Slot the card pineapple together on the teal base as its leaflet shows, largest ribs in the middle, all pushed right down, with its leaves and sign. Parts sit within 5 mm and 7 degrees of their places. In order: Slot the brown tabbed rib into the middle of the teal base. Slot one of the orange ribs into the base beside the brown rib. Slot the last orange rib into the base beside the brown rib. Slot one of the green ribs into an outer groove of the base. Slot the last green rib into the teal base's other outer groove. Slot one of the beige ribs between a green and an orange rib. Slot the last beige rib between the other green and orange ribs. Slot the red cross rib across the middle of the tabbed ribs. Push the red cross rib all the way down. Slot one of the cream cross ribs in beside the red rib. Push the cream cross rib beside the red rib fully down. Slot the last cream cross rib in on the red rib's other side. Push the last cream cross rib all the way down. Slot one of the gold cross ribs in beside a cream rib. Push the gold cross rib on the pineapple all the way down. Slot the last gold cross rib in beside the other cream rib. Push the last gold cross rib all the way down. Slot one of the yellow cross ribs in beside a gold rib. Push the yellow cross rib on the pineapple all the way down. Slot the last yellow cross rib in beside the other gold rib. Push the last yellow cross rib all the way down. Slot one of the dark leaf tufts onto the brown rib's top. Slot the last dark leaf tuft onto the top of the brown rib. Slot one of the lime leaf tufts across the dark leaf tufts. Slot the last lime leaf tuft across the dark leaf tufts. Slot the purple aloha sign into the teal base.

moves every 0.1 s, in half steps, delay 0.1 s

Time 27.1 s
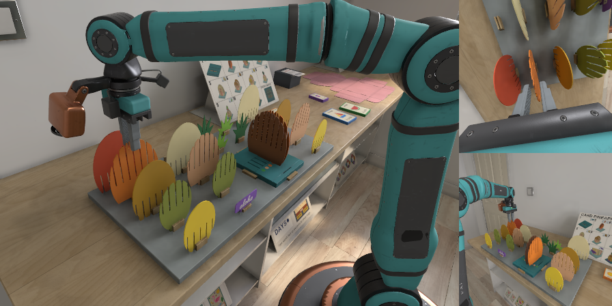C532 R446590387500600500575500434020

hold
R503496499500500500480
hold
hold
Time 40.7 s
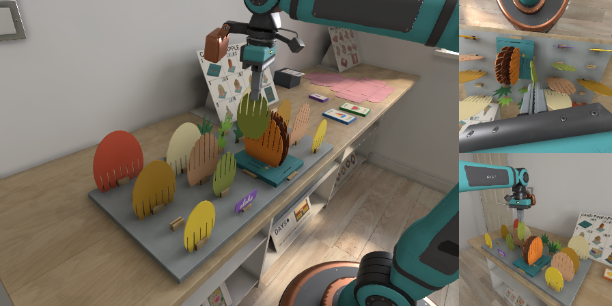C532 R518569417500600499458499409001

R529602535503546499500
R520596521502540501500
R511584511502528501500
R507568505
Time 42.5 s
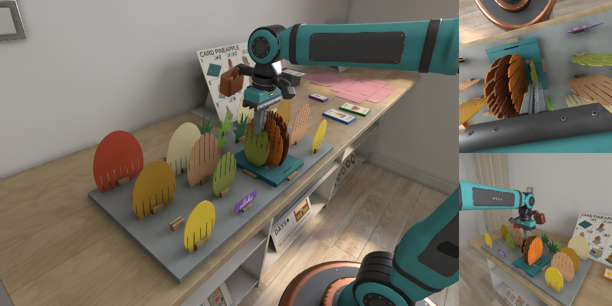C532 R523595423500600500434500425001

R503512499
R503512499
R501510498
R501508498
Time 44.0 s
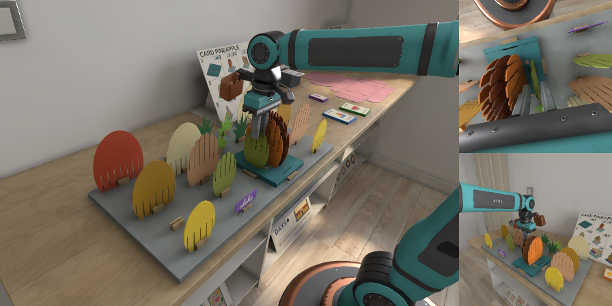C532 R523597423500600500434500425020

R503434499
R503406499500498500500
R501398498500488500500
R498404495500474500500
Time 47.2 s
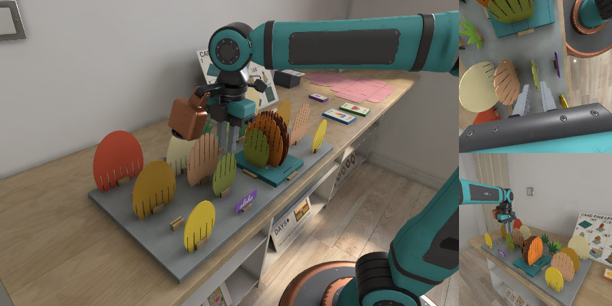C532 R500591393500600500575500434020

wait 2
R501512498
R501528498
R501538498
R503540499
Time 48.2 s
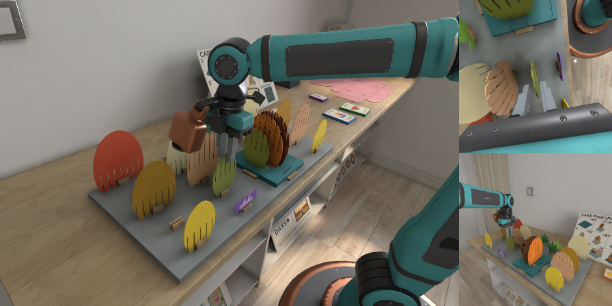C532 R500598393500600500575500434020

hold
R503500499500500500480
R503498499
hold
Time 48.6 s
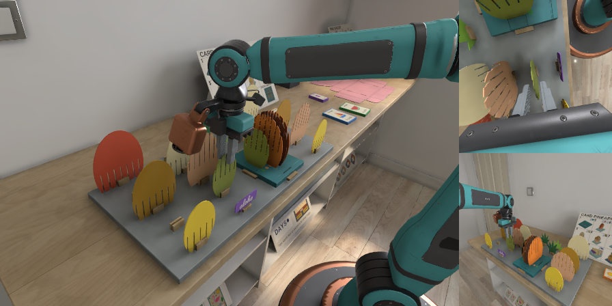C532 R500599393500600500575500434019

hold
R503494499
R503474499
R502450501500502500500
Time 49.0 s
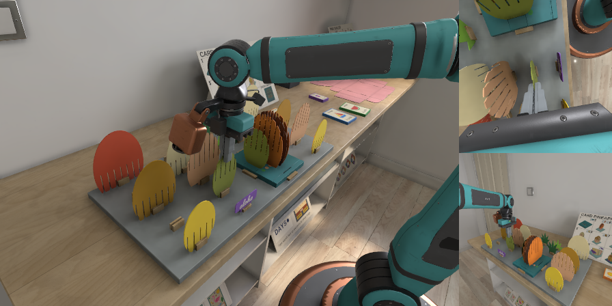C532 R500598393500600500575500434001

R504430501500510500500
R507418505500522500500
R512410513500534500500
R519404522500544500500
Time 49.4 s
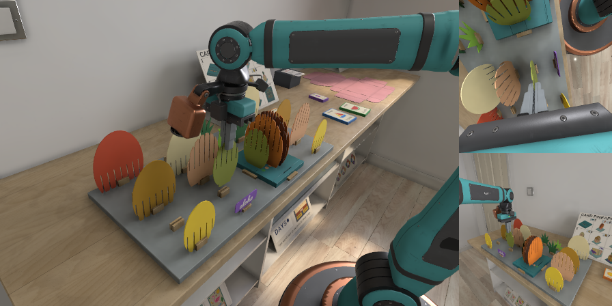C532 R501588393500600500571500429001

R528402532500548500500
R535404542500552500500
R541410548500552500500
R545414554500552500500
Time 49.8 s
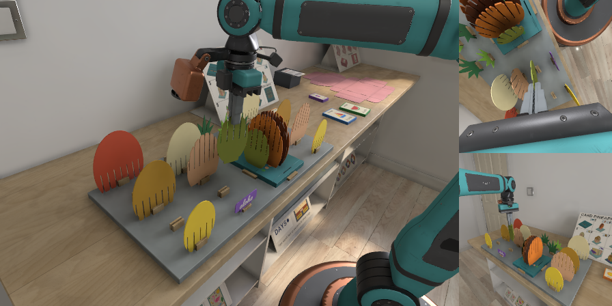C532 R505573398500600500550500413001

R548420558500552500500
R551424563501552498500
R554430566501552498500
R557434569503552499500
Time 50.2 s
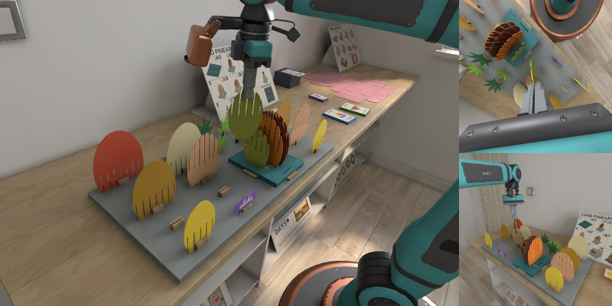C532 R512561408499600499523499403001

R560440571503552499500
R562444573502552501500
R563450576500552500500
R564456579500552500500
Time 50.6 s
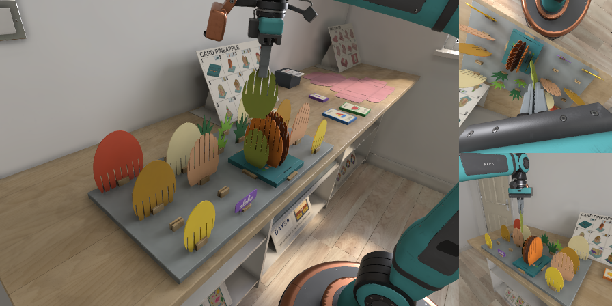C532 R521552419499600499495499400001

R567464582501554498500
R566474584501554498500
R566492584503552499500
R565512581503552499500
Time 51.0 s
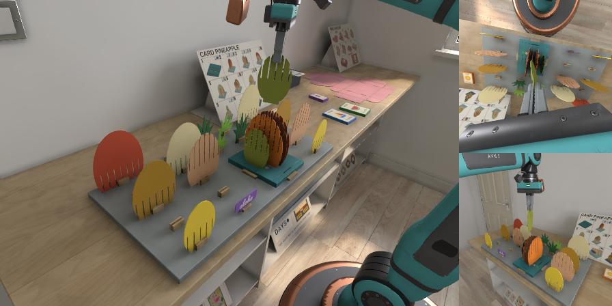C532 R531547432499600499466499406001

R557540569503552499500
R545568554501550498500
R530598533501540498500
R517620517501528498500
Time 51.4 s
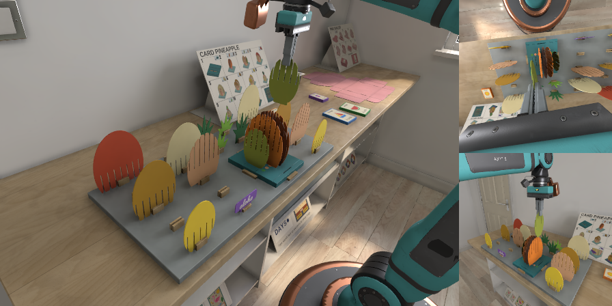C532 R540553442499600499441499419001

R507634505
R502640501
R503634499
R501622498
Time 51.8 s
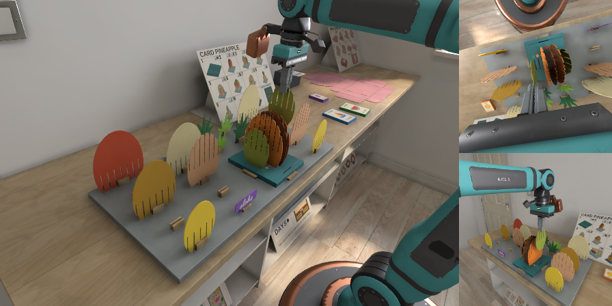C532 R541574444500600500434500425001

R501598498
R501576496
R503550499
R503532499
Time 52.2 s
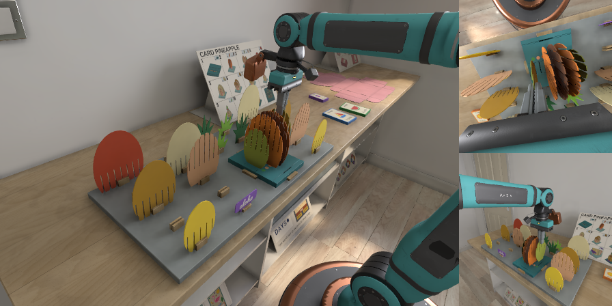C532 R541590444500600500434500425001

hold
R501506498
hold
hold
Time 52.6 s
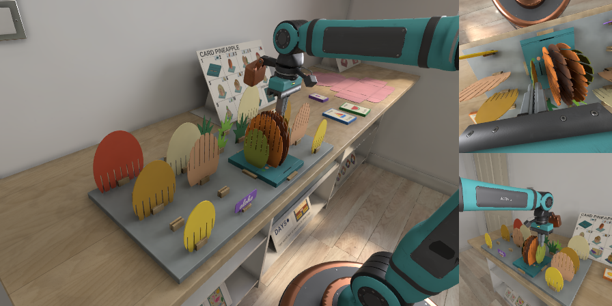C532 R541593444500600500434500425001

hold
R501500498
R501504498
R501506498
R501508498
R501508498
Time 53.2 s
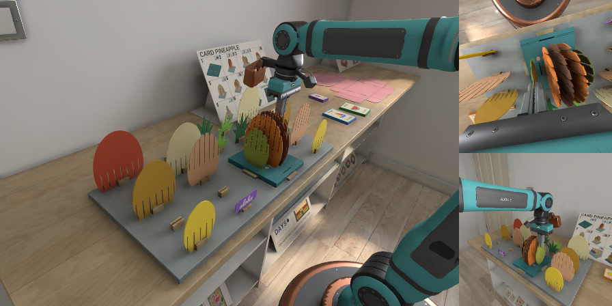C532 R541594444500600500434500425001

R501510498
R501510498
R501512498
R500510500
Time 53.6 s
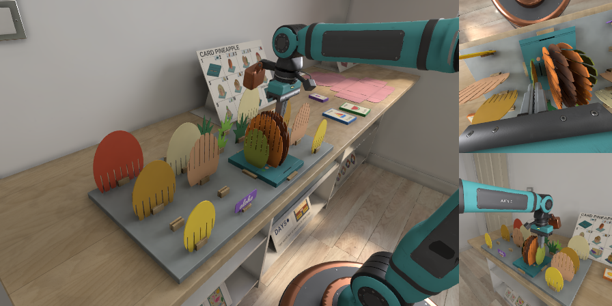C532 R541596444500600500434500425001

R501510498
R501506498
R503504499
hold
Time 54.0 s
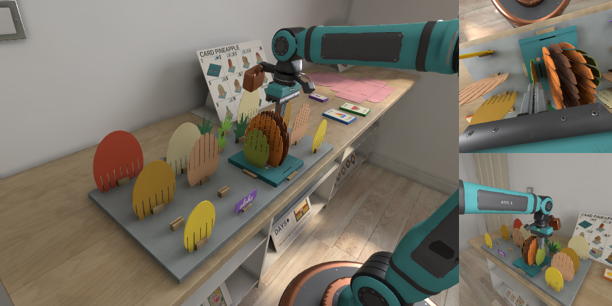C532 R541597444500600500434500425001

hold
R501500498500500500519
hold
hold
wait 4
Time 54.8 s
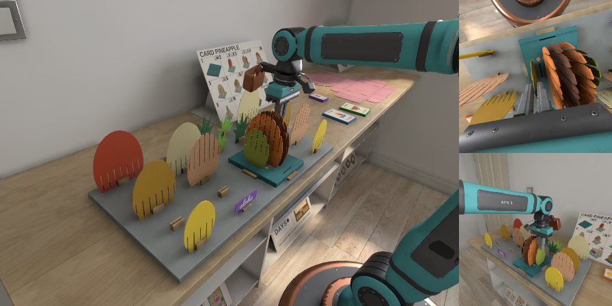C532 R541598444500600500434500425019

hold
R503490499
R503478499
R503450499
R500418500
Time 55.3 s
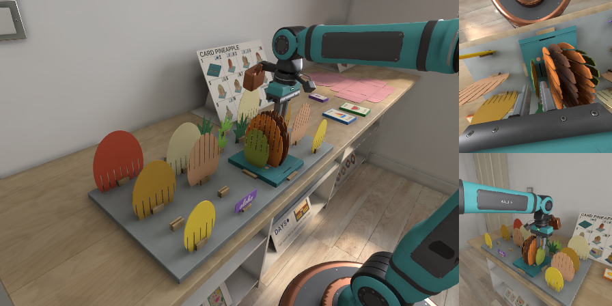C532 R541596444500600500434500425020

R502400501500494500500
R502402501500480500500
R507416503500468500500
R510430506500458500500
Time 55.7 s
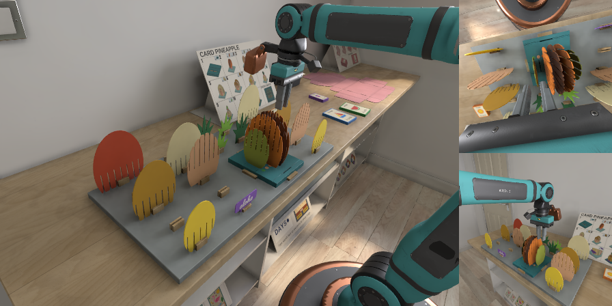C532 R541580444500600500440500420020

R516440513500452500500
R522446519500450500500
R529454524500450500500
R534460528500450500500
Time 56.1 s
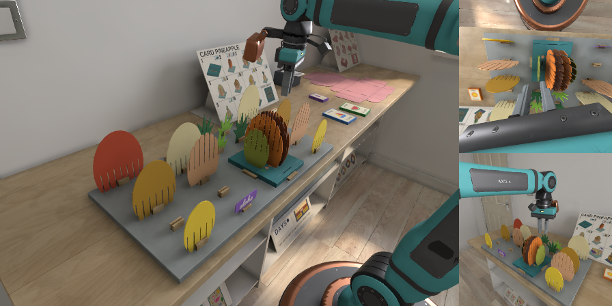C532 R543573446499600500460500408020

R539468532500448500500
R539476537500448500500
R543484538500448500500
R543492538501450498500
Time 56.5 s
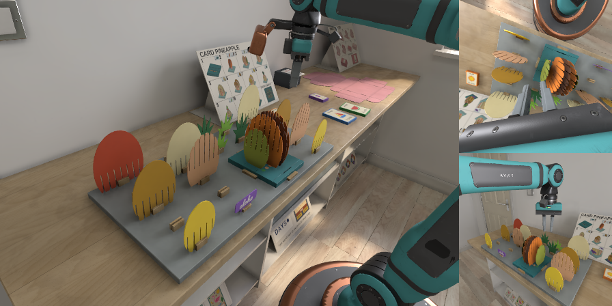C532 R549568451499600500488500401020

R543498538501450498500
R543506538501450498500
R543512538500450500500
R541520538500450500500
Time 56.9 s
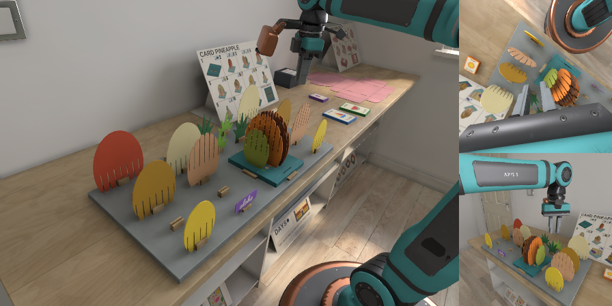C532 R556568458500600500515500401020

R538526534500450500500
R535532531502448501500
R532536528502448501500
R529542524503448499500
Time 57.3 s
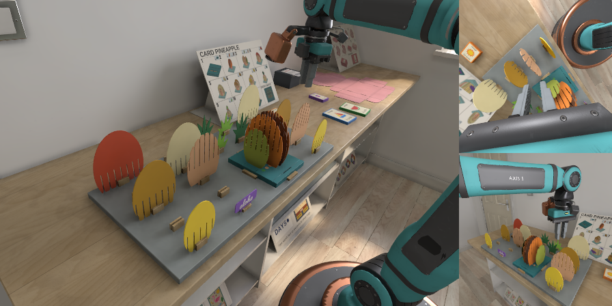C532 R561572463499600500542500409020

R524546520501450498500
R518546515501454498500
R512544509500458500500
R507536505500466500500
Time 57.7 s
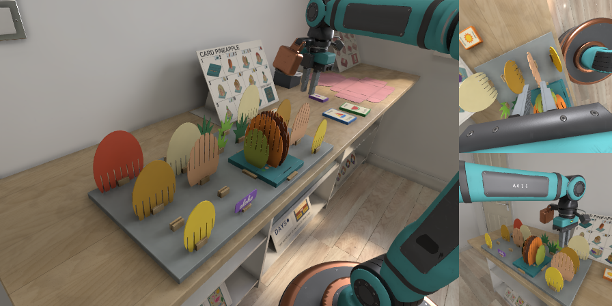C532 R565580467500600500565500424020

R504528500500474500500
R503520499
R501512498
R501506498
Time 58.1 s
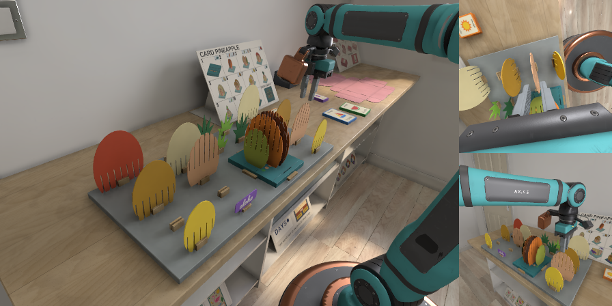C532 R566584467500600500575500434020

hold
hold
hold
R501510498
R501524498
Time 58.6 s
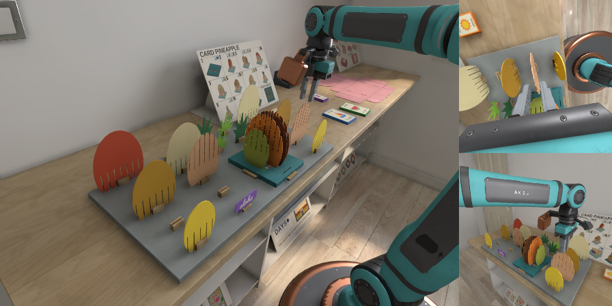C532 R566585467500600500575500434020

R501532498
R501532498
R501524498
R499516497
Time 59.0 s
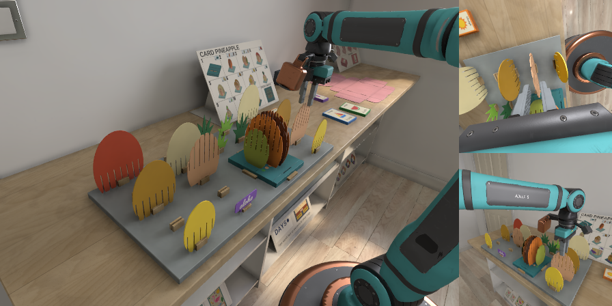C532 R566590467500600500575500434020

hold
hold
hold
R501498498500500500480
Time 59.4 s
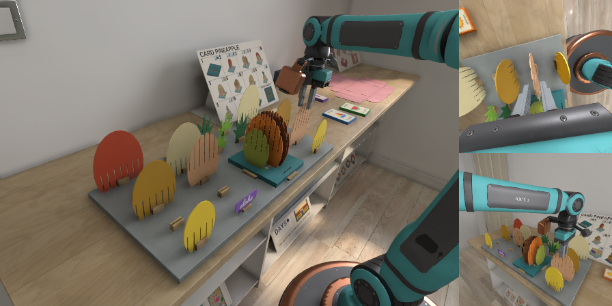C532 R565592467500600500575500434020

hold
hold
hold
R503494499
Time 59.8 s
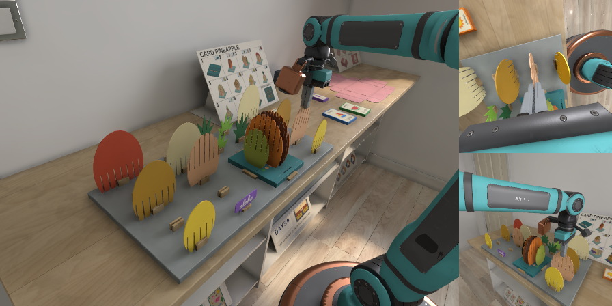C532 R565592467500600500575500434001

R503474499
R501452498
R501436498500510500500
R499432497500520500500
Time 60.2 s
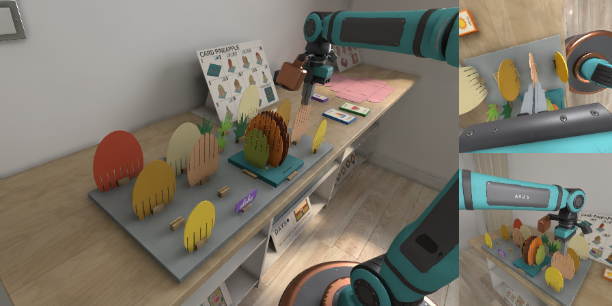C532 R566588467500600500575500434001

R496428494500534500500
R493426491500542500500
R491424486500548500500
R487422484500548500500
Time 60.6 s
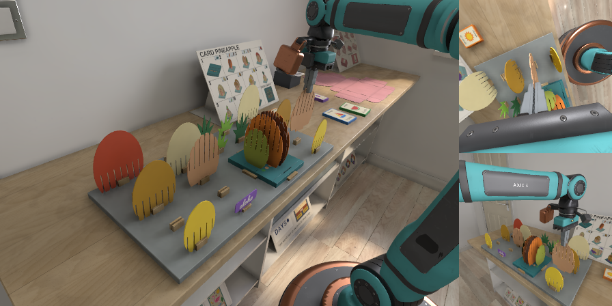C532 R565577466500600500562500421001

R484424481500550500500
R479426477500550500500
R476428473500550500500
R475430471500550500500
